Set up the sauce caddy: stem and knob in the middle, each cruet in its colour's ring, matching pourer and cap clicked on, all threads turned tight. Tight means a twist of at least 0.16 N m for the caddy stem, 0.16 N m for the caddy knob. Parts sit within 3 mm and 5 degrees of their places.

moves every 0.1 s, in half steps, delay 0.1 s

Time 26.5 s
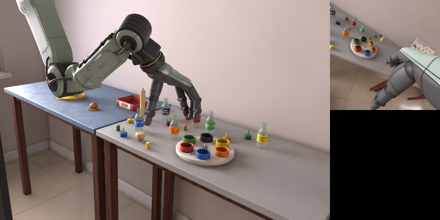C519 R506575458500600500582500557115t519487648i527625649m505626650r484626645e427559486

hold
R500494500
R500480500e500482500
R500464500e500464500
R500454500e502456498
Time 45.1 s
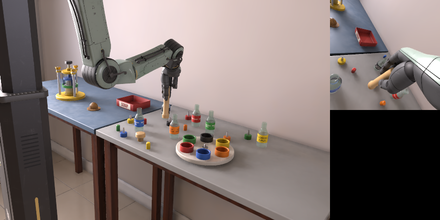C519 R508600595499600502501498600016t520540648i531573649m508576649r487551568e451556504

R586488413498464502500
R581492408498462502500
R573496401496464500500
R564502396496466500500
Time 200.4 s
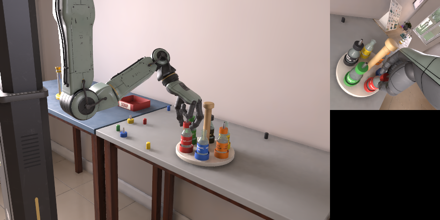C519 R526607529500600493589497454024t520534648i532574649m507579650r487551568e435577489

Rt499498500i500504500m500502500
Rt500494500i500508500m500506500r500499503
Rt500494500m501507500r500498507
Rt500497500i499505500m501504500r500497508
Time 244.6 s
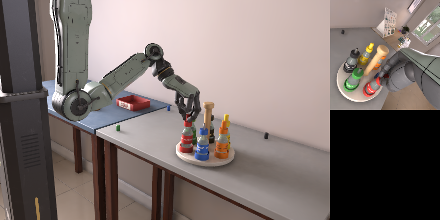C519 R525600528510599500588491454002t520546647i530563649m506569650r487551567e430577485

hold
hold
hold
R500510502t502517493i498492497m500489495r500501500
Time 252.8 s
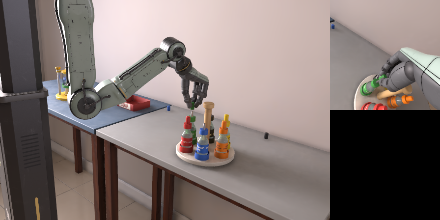C519 R530593546503600504576495565004t520544648i531568650m509568650r487552568e438577492

R500500500
hold
R500506498500500498500
R500514498500500496500
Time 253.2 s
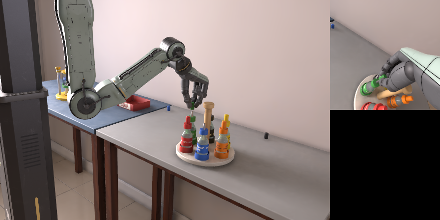C519 R530593546504600504576495565004t520544648i531568650m509568650r487552568e438577492

R498526498
R498534500
R500538500
R502538500
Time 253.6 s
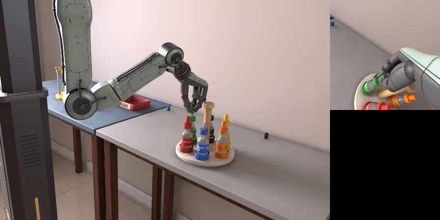C519 R530597546505600504576493565004t520544648i531568650m509568650r487552568e435577491

R500534500
R498542500
R500544500
hold
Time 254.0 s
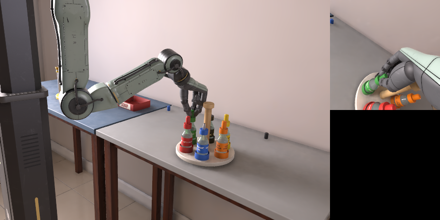C519 R531603546507600504576492565004t520544648i531568650m509567649r487552568e433577490

R498524500
R498508500
R498494500
R498482500
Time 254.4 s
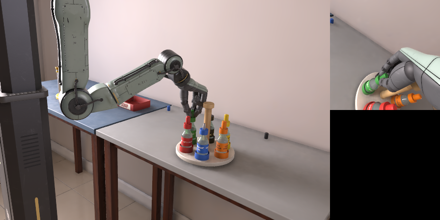C519 R531603546506600504576492565004t520544648i531568650m509567649r487552568e433577490

R498480500
hold
hold
hold
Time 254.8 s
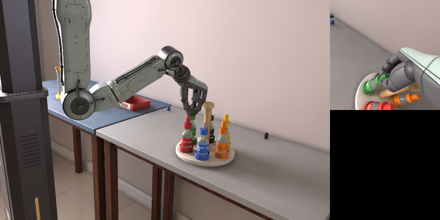C519 R530600546506600504576493565004t520544648i531568650m509567649r487552568e434577490

hold
hold
hold
R500508500t501513496i499493498m499494497
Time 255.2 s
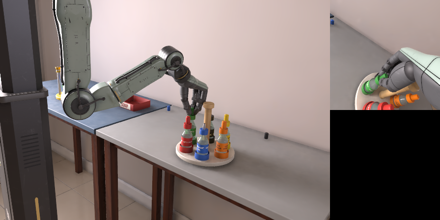C519 R530600546506600504576493565004t520544648i531568650m509567649r487552568e434577490

R502516500t500501500i500499500m500499500
R500512500t500499500i500501500m500501500
hold
Rt500500499i499501500m500501500
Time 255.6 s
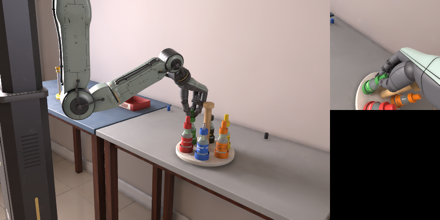C519 R531602546506600504576493565007t520542649i531569650m508567650r487552568e433577490

Ri499501500m500502500
Rt500496500i500505500m500506500r500500501
Rt499492500i500509499m500510500r500498505
Ri500507499r500497508
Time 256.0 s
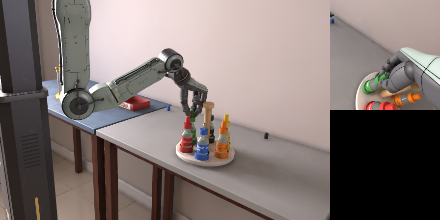C519 R530602546506600504576493565012t520540648i530571650m508571650r487552568e433577490

Rt500497500i500503500m500504500r500497508
R500490500r500499506
R500472500m500499500
R506460503500502500500t500501500r500500502
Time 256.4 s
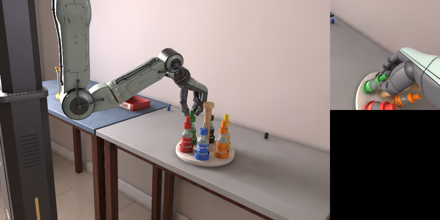C519 R530601546506600504576493565025t520534648i531578650m508578650r487548577e433577490

R515462508498508502500
R538468518498522504500r500500501
R573472532498540504500
R598482539497552506500
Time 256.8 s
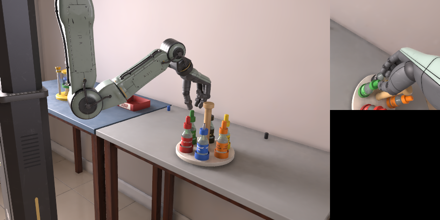C519 R534593548505600503581495558023t520535648i531577650m508577650r487548579e441577493

R610498540497554508500
R616510539499548506500
R617518535500538502500
R613522533500528498500
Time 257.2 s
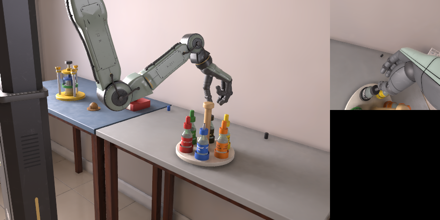C519 R558592556499600500597501523023t520535648i531577650m508577650r487549580e463573506

R611520532500518496500
R605518532500512496500
R599514531500506498500
R595512529500502498500
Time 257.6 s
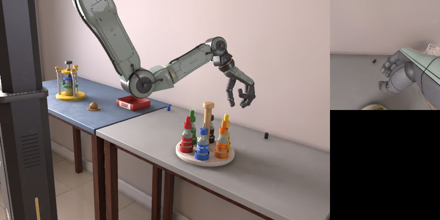C519 R582597564499600500600501507023t520535648i531578650m508577650r487549580e481564516

R590510526
R582510523
R576510523
R568510520500498498500
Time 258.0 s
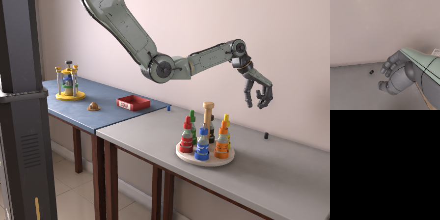C519 R602599570499600500600501506023t520535648i531578650m508577650r487549580e498552524

R561510517500496498500
R549510513
R533512508
R518510504
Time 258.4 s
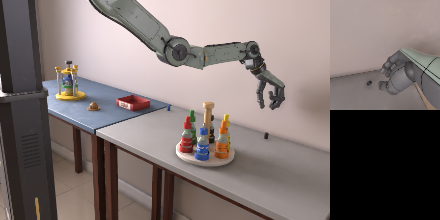C519 R615601574499600499600501508023t520535648i531578650m508577650r487549580e510538529

R506506501
R500502500500498498500
hold
hold
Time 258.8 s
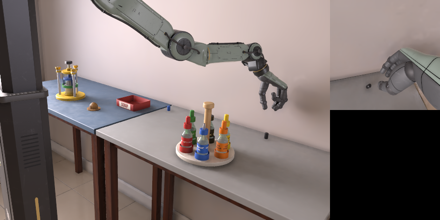C519 R618602575500600500600500508023t520535648i531577650m508577650r487549580e512535529

R500504500
R500514500e500516498
R500528500e498532498
R500544500e500542498
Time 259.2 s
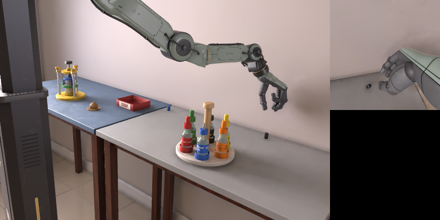C519 R618603575500600500600500509023t520535648i531577650m508577650r487549580e512536529

R502552500e500542500
R500552500e500544500
R500546500e500544500
R500542500e500544500
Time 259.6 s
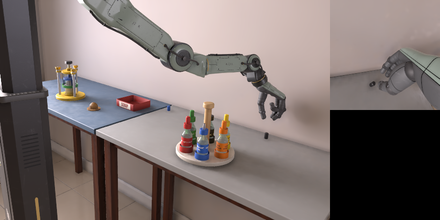C519 R618614575500600500600500508023t520535648i531577650m508577650r487549580e512546529

R500542500e498544500
R500542500e498544500
R500536500e498546498
R500524500e498540498
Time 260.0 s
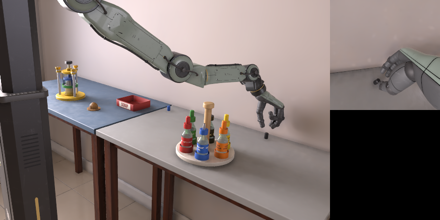C519 R618624575500600500600500508023t520535648i531577650m508577650r487549580e512555529

Re498518498
hold
hold
hold
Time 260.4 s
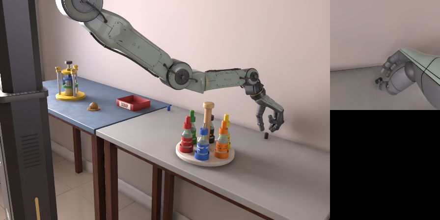C519 R618627575500600500600500509023t520535648i531577650m508577650r487549580e512560529

hold
R500514502t500501500i500498500m500498500
R500528502t500504500i500495500m500495500
R498530502i500495500
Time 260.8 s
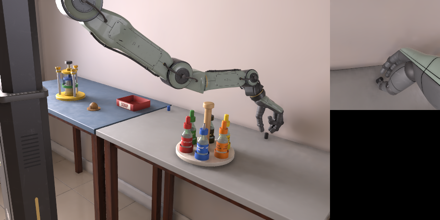C519 R618629575500600500600500508022t520536648i531576650m508576650r487549580e512560529

R500524500t500504500i500495500m500495500
R500514500t500503500i500495500m500495500
Rt500503500i500495500m500495500
Rt499504500i500495500m500495500
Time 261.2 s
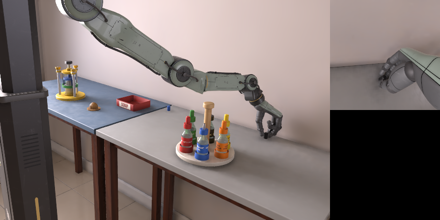C519 R618633575500600500600500508011t520540649i531570650m508570650r487549580e513558530

Rt499499500i500494500m500501500
Rt500505499i499497499m500497499
Rt501515495i498494497m499493496r500500497
Rt502521493i498493496m499490495r500500496
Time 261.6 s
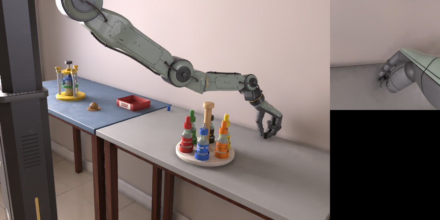C519 R618633575500600500600500508008t520540649i531566650m508568650r487549580e513558530

Rt502519494
R500496500i499491497r500500497
R500476500502500498500r500500497
R496452500502502498500t500517494i498491497m500491496r500500497
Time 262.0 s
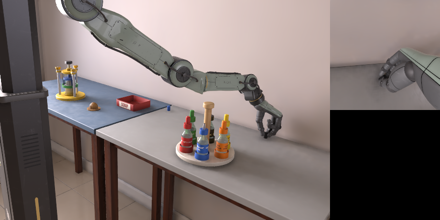C519 R618633575500600500600500509005t521543648i531566650m508568649r487549575e513559530

R486440498500504498500t500518494m499490496r500500497
R476440499500506496500t501521492i497490496m499489495r500501497
R470442499500508496500t501524491i497488495m499487494r500501497
R456446495500510498500r500501497
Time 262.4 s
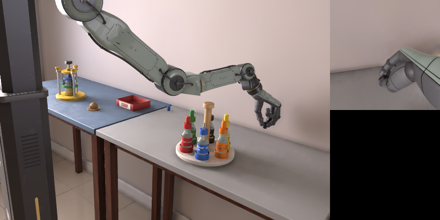C519 R614620575503600501600497505004t521543648i531566650m507567649r487549571e507566528

R442452494498514498500
R435456491498516498500r500501498
R427460486
R420468479
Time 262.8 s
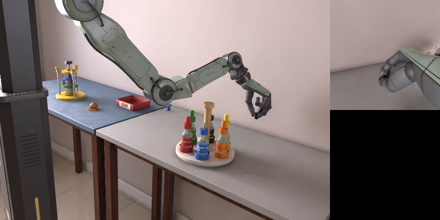C519 R602609573506600501600494495004t521543648i531566650m508567649r487550568e498575527

R417472473500496502500
R413472468500484502500
R413472466498476502500
R410472462498472502500
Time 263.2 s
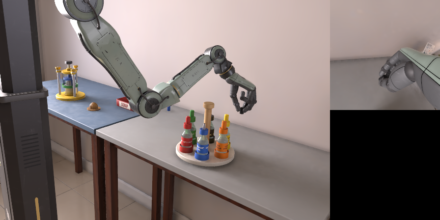C519 R583602567507600501600493502004t521543648i531566650m508567649r487551568e486586522

R406472459500466502500
R404472455500460504500
R403470453498458504500
R408474458498460502500
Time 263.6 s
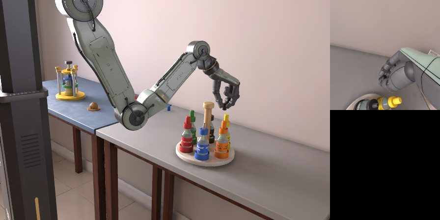C519 R562595557506600503596493529004t521543648i531566650m508567649r487551567e474594512

R433488470500470502500
R462498482500482504500
R485502492t500524490r499501500
hold
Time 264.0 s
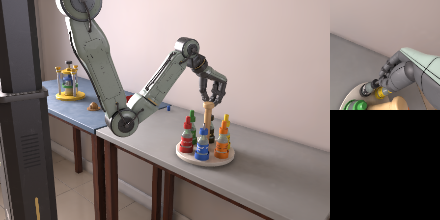C519 R549592551506600503588493546004t521543648i531566650m508567649r487551567e467598505

R502502502500498502500
hold
hold
R500506498
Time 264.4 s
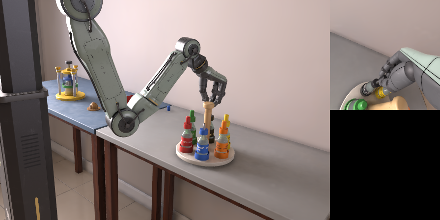C519 R549593551505600503588494547004t520544648i531566650m508567650r486552567e467597505

R500514498500500498500
R500526498
R500534500
R500538500
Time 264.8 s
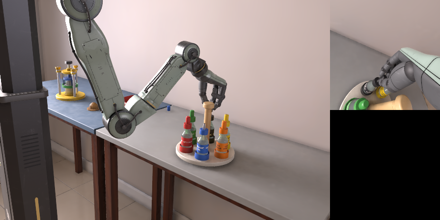C519 R549597551505600503588494547004t520544648i531566650m508567650r486552567e464598504

R500538500t499523491
R500534500
R498544500
R500542500t503524491
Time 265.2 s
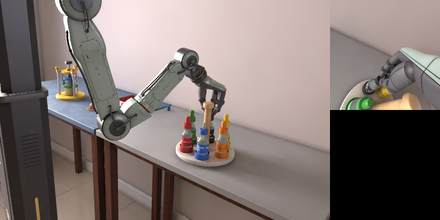C519 R549602551506600504588492547003t518544648i531566650m508567649r486552567e460599502

R500534500
R498522500
R498508500
R500492500
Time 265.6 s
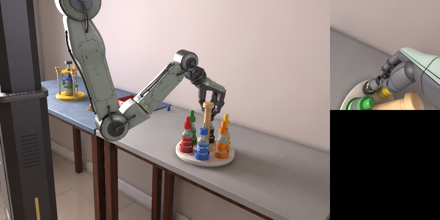C519 R549603551507600504588492547003t518544648i531566649m508567649r486552567e459600502

R500480500
R500480500t504521492i497489496m500489495
Rt503516495i498491497m500492497
hold
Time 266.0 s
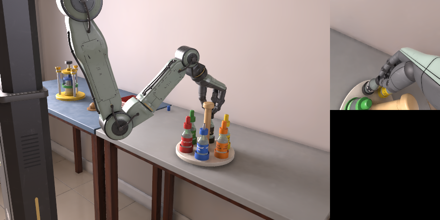C519 R549600551506600503588494547004t519544648i531567650m508567649r486552567e462599503

hold
R500508500t501513496i498493498m499494497
R498516500t500504499i499498499m500498499
R498514500t500499500i500501500m501500500
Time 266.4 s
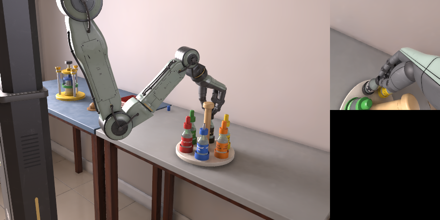C519 R550601551505600503588494547005t519543648i531567650m508567650r486552567e461599503

Rm501501500
Ri500501500m500501500
Rt500500499i500501500m500502500
Rt500498500i500503500m500504500
R500500500t500493500i500509500m500509500r500499503
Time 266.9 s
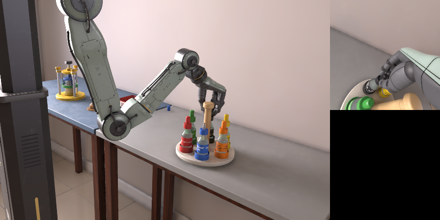C519 R549603551505600503588494547009t519541648i532569650m508569650r486552567e460600502

Rt500493500i499508499m500509499r500499506
Rt500496500i499505500m500504500r501499506
R500496500t501500500i499501500r501499506
R500476500i500499500r500499505
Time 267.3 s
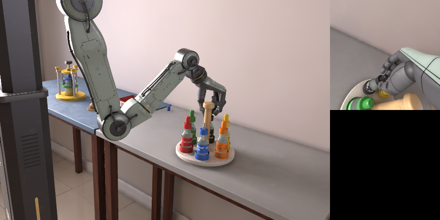C519 R549602551505600503588494547024t519534648i531577650m508577650r486550574e460600502

R500462502i500499500r500498505
R497468510
R493482525t500499500i500501500m500501500
R483496559498498504500
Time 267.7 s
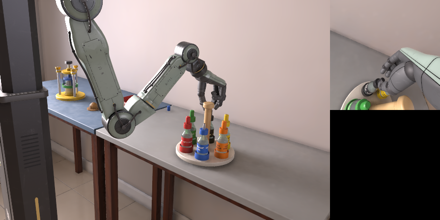C519 R549596553506600503588493547022t520535648i531576650m508577650r487548579e464599504

R474504592497496506500
R467512613495492506500
R462518621495484506500
R455526618498472504500
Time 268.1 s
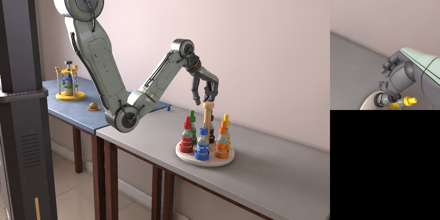C519 R543598574502600500586499552024t520534648i531577650m508578650r487548579e466597512

R447536613500460502500
R446544609502456500500
R448544609504458500500
R451542613504464500500
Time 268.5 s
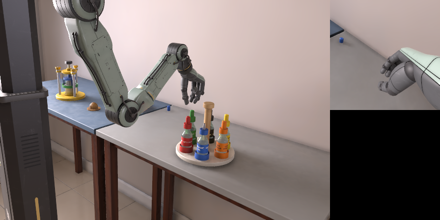C519 R531606599500600499567501574024t520534648i531577650m508578650r487548579e465595520

R457540616502470500500
R459540618502474500500
R459538618504476500500
R459536616504478500500
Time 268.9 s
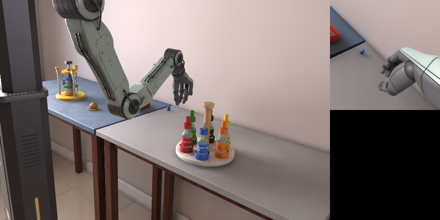C519 R521615625500600499549501587024t520534648i531577650m508578650r487548579e465591530

R461536614502480500500
R466536611502484498500
R469534601504486498500
R475528578504488500500
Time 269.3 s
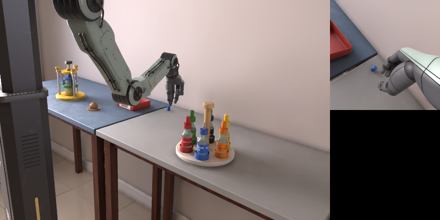C519 R513623650500600498536502593024t520534648i531577650m508578650r487548579e467583544

R484520551504492500500
R495510524
hold
R502502498
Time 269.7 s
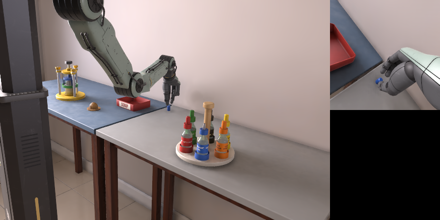C519 R509627660500600499532501595024t520534648i531577650m508578650r487548579e467577553

hold
hold
hold
R502514500500498500500t500502500i500497500m500497500
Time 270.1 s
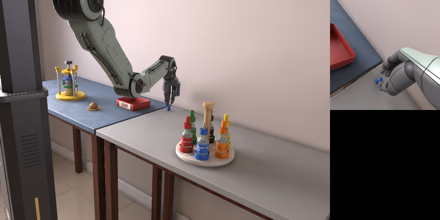C519 R510627659500600500532500595024t520534648i531577650m508578650r487548579e467578552

R502526500t500504500i500495500m500495500
R500530500i500495500m500495500
R500524500t500503501i500495500m500495500
R498514500t500503500i500495500m500495500
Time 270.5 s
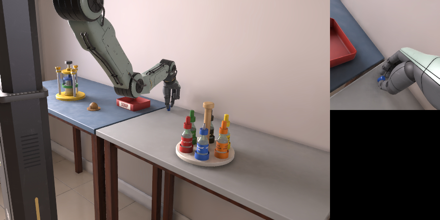C519 R510632660500600500531500595016t520538648i531572650m508573650r487548579e467578552

Rt500504500i500495500m500495500
Rt500505500i500494500m500495500
Rt499500500i500494500m500500499
Rt501509497i499496498m499495497r500500499
